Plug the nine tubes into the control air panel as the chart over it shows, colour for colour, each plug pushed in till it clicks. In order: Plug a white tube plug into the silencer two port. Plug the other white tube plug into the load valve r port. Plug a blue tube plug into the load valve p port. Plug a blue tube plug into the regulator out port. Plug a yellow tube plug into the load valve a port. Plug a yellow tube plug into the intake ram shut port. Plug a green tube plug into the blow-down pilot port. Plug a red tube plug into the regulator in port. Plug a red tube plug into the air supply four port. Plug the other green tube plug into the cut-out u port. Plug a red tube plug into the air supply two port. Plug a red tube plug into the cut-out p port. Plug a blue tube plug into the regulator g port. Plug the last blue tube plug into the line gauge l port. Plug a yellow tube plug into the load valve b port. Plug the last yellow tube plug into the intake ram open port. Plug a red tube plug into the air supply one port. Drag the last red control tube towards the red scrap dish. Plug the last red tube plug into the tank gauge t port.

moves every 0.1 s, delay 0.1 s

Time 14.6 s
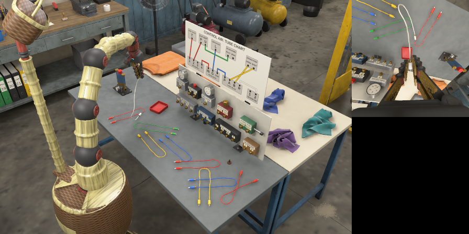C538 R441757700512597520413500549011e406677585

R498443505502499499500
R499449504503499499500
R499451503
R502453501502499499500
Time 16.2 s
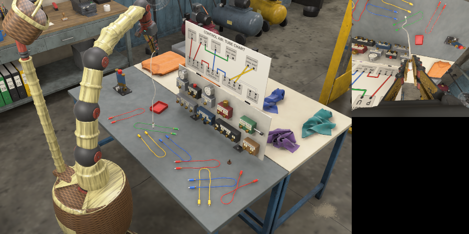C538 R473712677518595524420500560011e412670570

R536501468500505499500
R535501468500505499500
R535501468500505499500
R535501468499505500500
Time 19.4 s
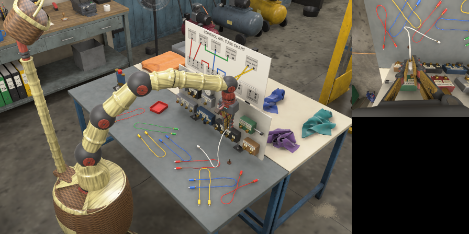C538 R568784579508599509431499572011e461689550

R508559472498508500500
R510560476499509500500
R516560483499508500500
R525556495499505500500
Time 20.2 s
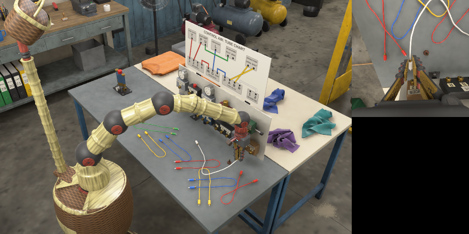C538 R586823576507600506438499579011e484716552

R514502514500498498500
R506499507
R501497503501499499500
hold
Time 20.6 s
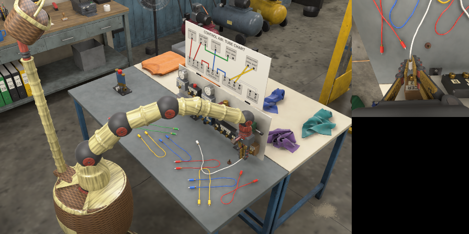C538 R590824580508599506437500577011e487721553

hold
R499498500
hold
R498498501
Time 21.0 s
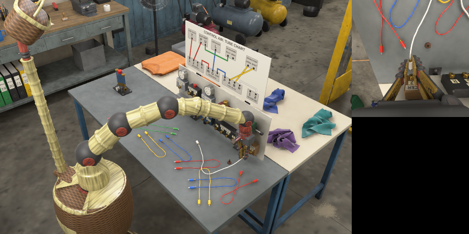C538 R590824580508599507436500577011e487721553

hold
R498497501
hold
hold
hold
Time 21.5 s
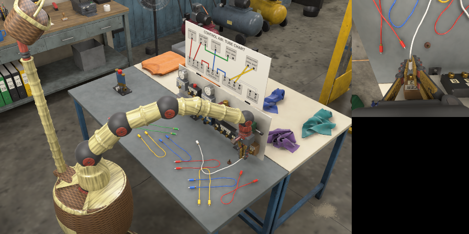C538 R590824580508599507436500577011e487721554

R499497501
R501497502
R502497503
R503497503
R503497503
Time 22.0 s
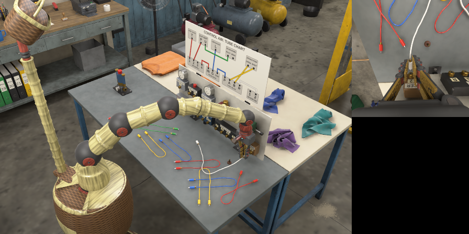C538 R592824582508599507436500577011e488722554

R503497503
R503497504
R503497504
R503498503
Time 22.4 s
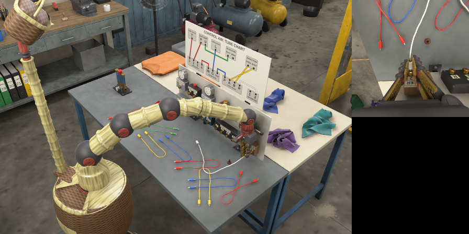C538 R593823583508599507436500577011e489725555

R504497503
R505497504
R505497505
R506497505
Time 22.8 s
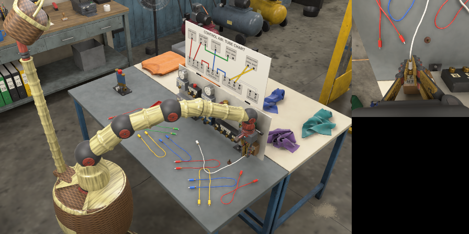C538 R594823584507600506436499577011e491728556

R506497505
hold
hold
R500497501
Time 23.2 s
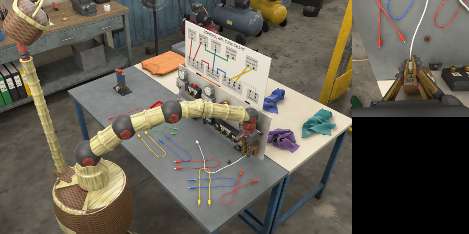C538 R595823584507600506436499577011e491729556

R498497499
hold
R498497499
R498497499
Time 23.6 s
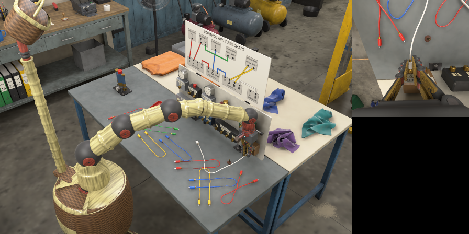C538 R595824584508599507436500577011e490727556

hold
hold
hold
R497496498
hold
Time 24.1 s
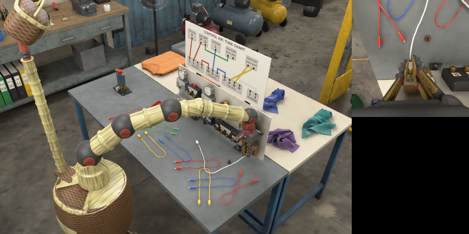C538 R595824584508599507436500577011e490726556

hold
R498497499
hold
hold
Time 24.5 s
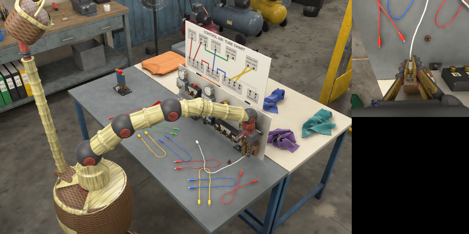C538 R595824584508599507436500577011e490726556

hold
R498498500
hold
hold
hold
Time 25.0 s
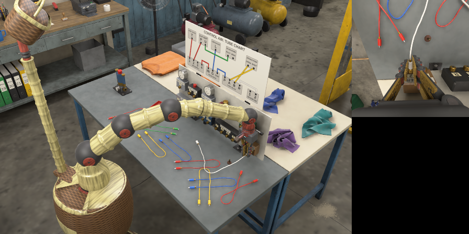C538 R595824584508599507436500577011e490727556

R498498499500500500515
hold
hold
hold
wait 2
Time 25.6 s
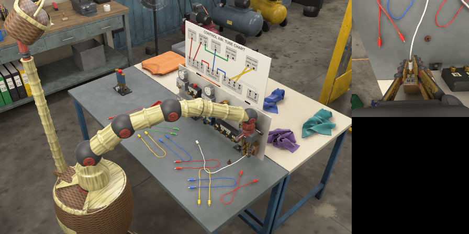C538 R595824584508599507436500577024e490727556

hold
hold
R497496499
R491490494
R482483486
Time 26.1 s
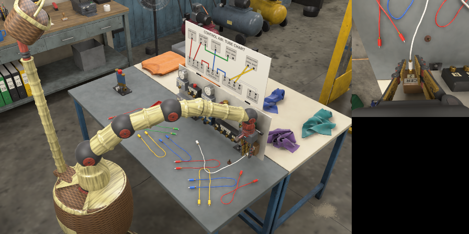C538 R595823584508599507436500577026e489725555

R469479474
R457479467
R446484471500496500500
R441491483499490501500
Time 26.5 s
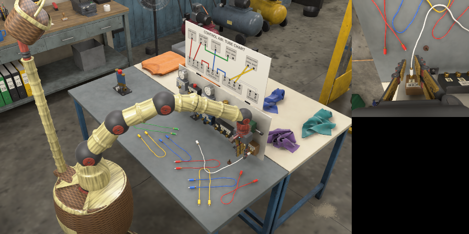C538 R582816573509599507436500577026e476706549

R443499509499481501500
R450503535499474501500
R456505553499470502500
R460505558499469502500
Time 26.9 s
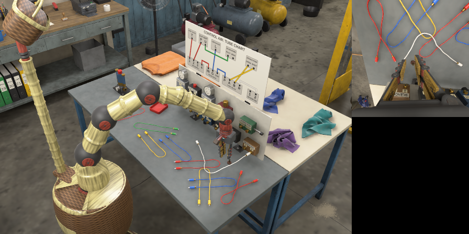C538 R560816580507599509417501556026e465696552

R462505558500469501500
R462506558501469501500
R463505558501469501500
R463506558500470501500
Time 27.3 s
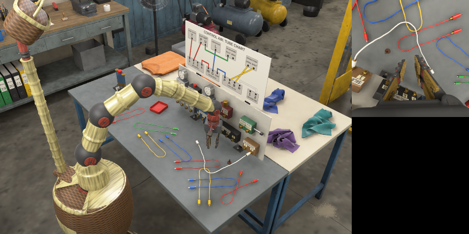C538 R545819603502599510401500515026e460695563

R464513556500471500500
R467520551501473500500
R476529536501481501500
R486533521501489501500
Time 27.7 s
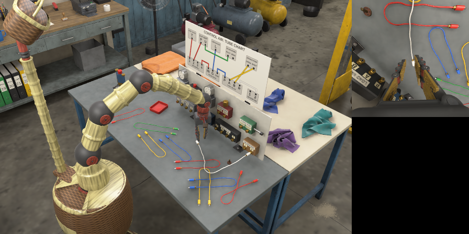C538 R530828627497600509404500474026e458700574

R494529508501495500500
R498518502
R499507499
hold
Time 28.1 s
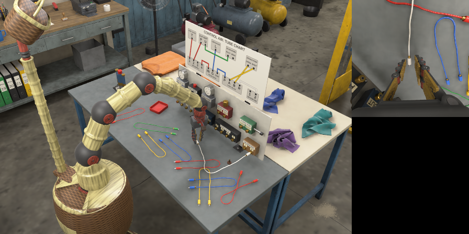C538 R529837629497600509405500469026e460704577

hold
hold
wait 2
R500499500
R500500501
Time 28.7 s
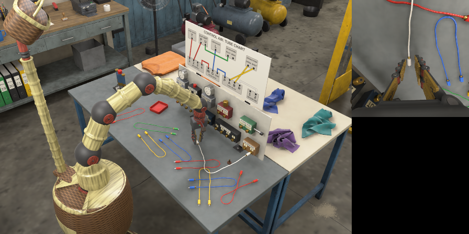C538 R529837629497599510405500469026e461704577

hold
hold
hold
R499498499
R500500499
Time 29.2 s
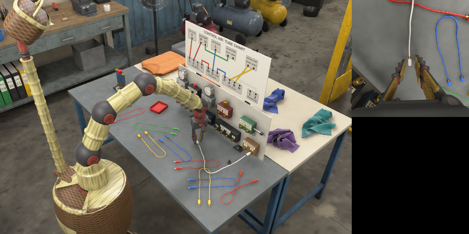C538 R529837629497599510405500469026e461705577

R501502499
R501504499500501500500
R500504499
R499504499
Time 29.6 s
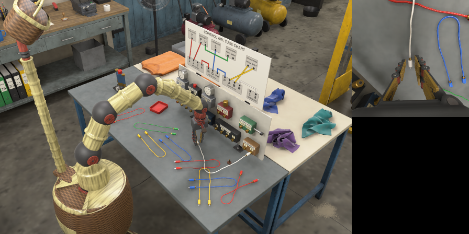C538 R530840629497599510405500470026e462706577

R499504500
R499504500
R499504500
R499504500
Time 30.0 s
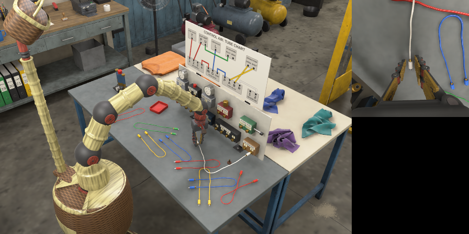C538 R530842629497599510405500470026e463707577

R499504500
R499498500
hold
hold
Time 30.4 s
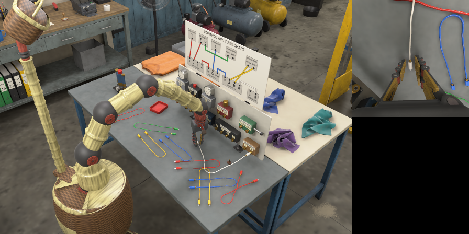C538 R530842629497599510405500470026e463708578

hold
hold
hold
R499499499500500500474
hold
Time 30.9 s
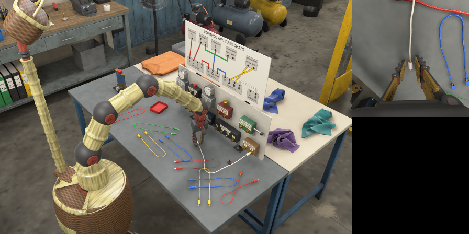C538 R530842629497599510404500470026e463707578

hold
hold
R499499500
hold
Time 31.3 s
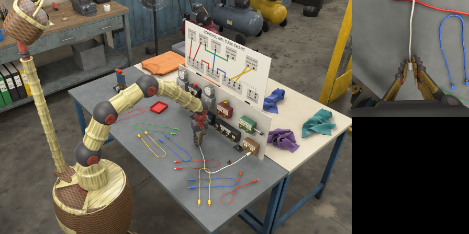C538 R530842629497599510404500470012e463708578

hold
R499487499
R501474497500502500500
R508457490500509499500
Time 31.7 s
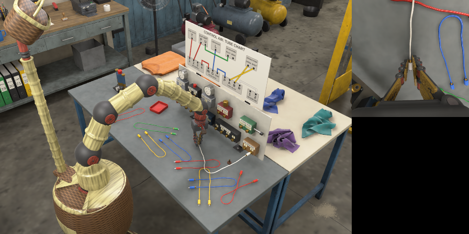C538 R530838629497599510404500471011e462705576

R515449480500518500500
R523445471500527500500
R529448465500533501500
R533455462500537500500
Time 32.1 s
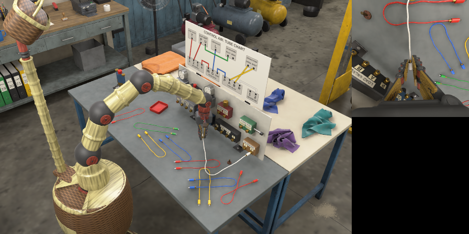C538 R539817618501599511400500505011e458696568

R533465462500539500500
R529483465499540500500
R526501470499539500500
R527519479499536500500
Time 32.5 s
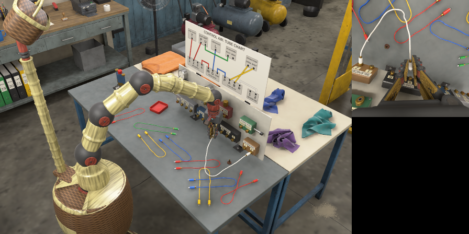C538 R553811602506599508422499563011e461695561

R529528490500530499500
R531528505500517499500
R529521516
R522514518
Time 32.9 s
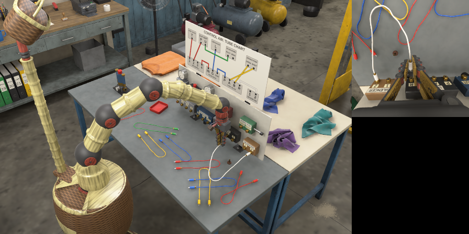C538 R565821604507600506437499578011e472706564

R513509513
R504503506
R500499501
hold
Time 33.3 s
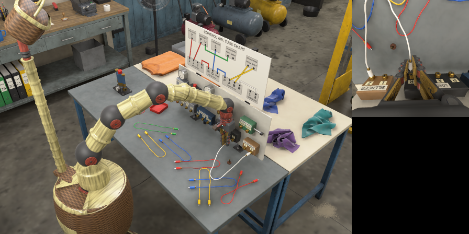C538 R569824607508599507437500578011e474710566

hold
hold
hold
R499498501
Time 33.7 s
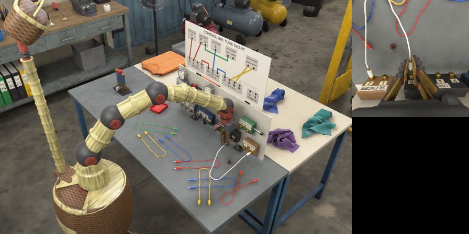C538 R569824607508599507437500577011e475710566

R501497502
R502497504
R503498504
R503498504
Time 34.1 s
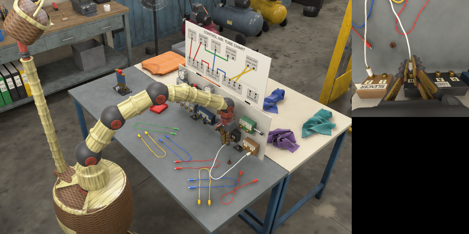C538 R570824608508599507437500577011e475711567

R503498504
R503498504
R503498504
R504497504
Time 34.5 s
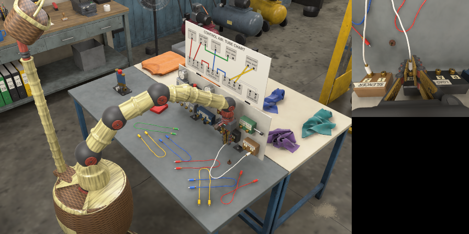C538 R572824610508600506437500577011e477713568

R505497504
R506497505
R506497506
R506497506
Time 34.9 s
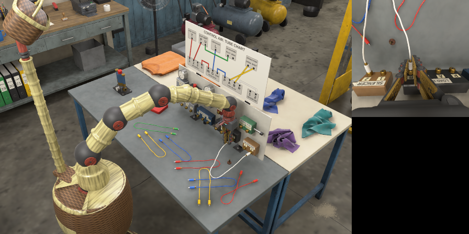C538 R573824611507600506437500577011e478716569

R505497505
hold
hold
R501497501
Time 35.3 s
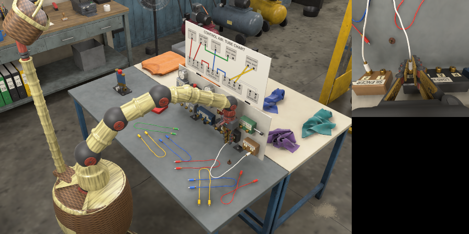C538 R573824611506600506437500577011e479716569

R499497499
R498497499
hold
hold
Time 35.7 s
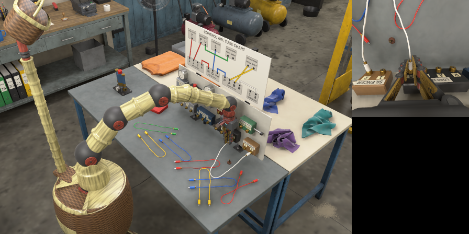C538 R573824611508600506437500577011e478715568

R498497500500500499515
hold
hold
hold
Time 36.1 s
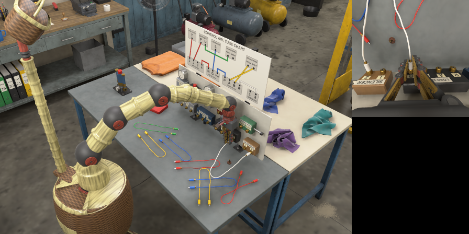C538 R573823611508599506437500577018e477714568

hold
hold
R496495497
R489489492
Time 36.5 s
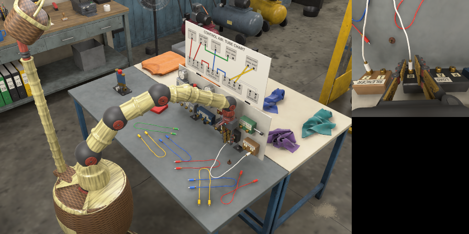C538 R573823611508599506437500577026e477714568

R479483483
R466479473
R455481467500498500500
R447486468500495501500
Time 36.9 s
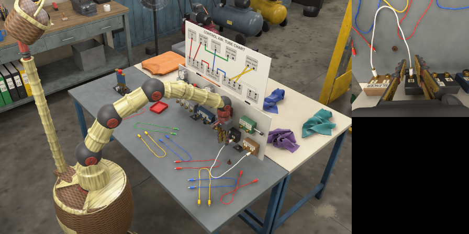C538 R561817601509599507436500577026e466700562

R442494482500488501500
R440499503499478501500
R440502523499470501500
R443504535499466501500
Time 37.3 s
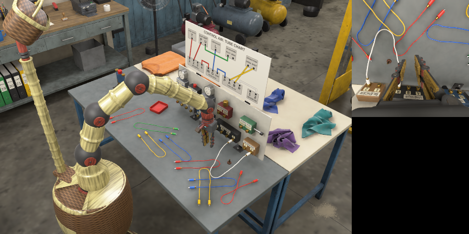C538 R537816600507599509418501557026e452689559

R446505540499464501500
R448505542500464501500
R448504542500464501500
R447504542500463501500
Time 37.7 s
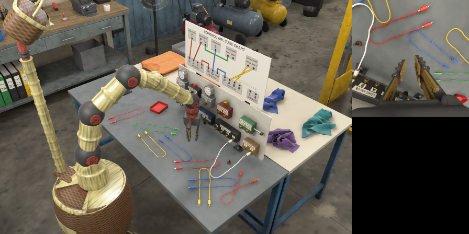C538 R516819617502599510400501510026e443686565

R447505543500463501500
R448505543500464501500
R450510541501465501500
R453517538501467501500
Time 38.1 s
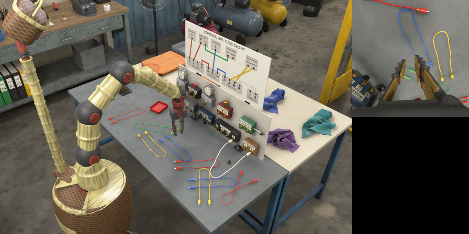C538 R495822634497600509408501460026e436686573

R462526530501473501500
R476531520501483501500
R489530509501491501500
R497522502
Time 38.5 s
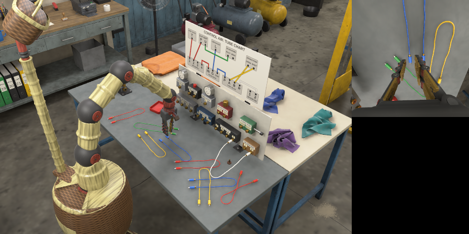C538 R483834643494600507423500437026e437692581

R500512499
R500504499
hold
hold
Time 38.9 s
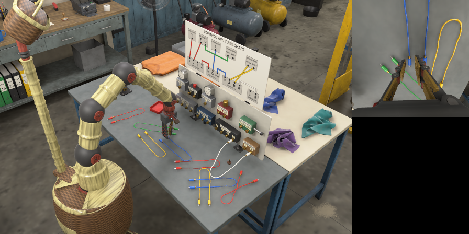C538 R483837643493599508423500436026e438694583

hold
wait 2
R501498499
hold
hold
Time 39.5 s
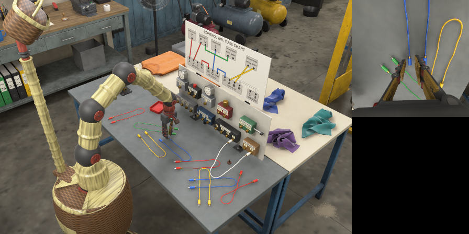C538 R484837643493599508423500436026e438694583

hold
R500500498
R501502498
R502504498
R502504499
R501504499
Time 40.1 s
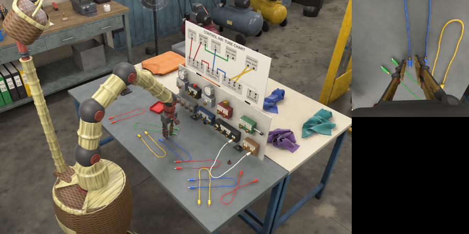C538 R484839643493599508423500436026e439695583

R500504499
R500504498
R500504499
R500504499
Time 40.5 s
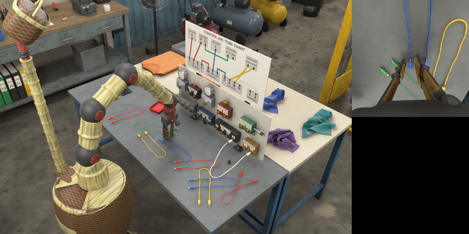C538 R484841643493599508423500436026e440696584

R499504499
hold
R500498499
R500498499
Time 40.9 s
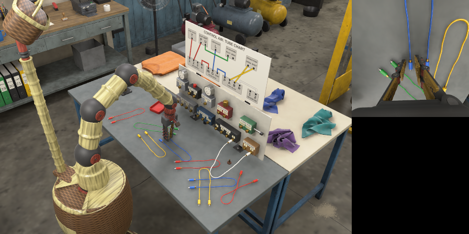C538 R484842643493599508423500436026e440697584

hold
hold
hold
hold
R500499499500500500474
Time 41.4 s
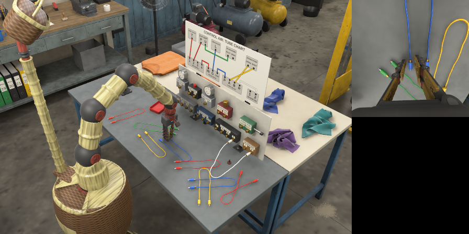C538 R484842643493599508423500436026e440697584

R500500499
hold
hold
hold
hold
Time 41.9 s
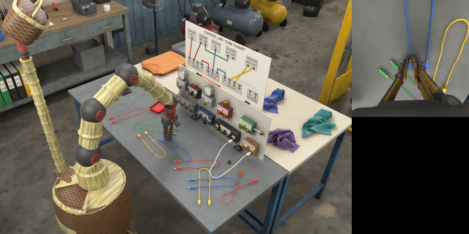C538 R485842643493599508423500436012e440697584

hold
R500488499
R501475499
R507457499500504500500
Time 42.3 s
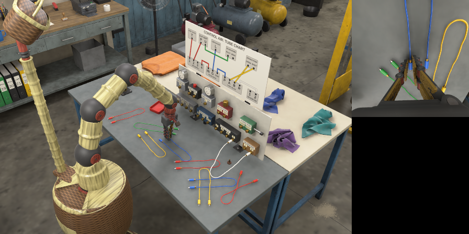C538 R485838643494599508423500436011e439695583

R514446498500509500500
R523438499500514500500
R529438499500517501500
R532438500500521501500
